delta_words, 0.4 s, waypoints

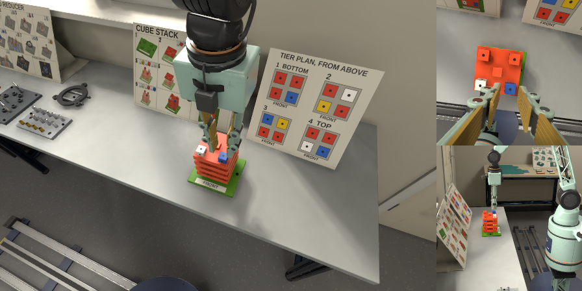R -9 426 310, 0 100 0, 93 0 -38, 34. Camera 619, -3 81 59, 100 4 0

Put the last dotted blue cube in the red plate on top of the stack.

R left 23 up 67 away 15 tipaway 0 open 25
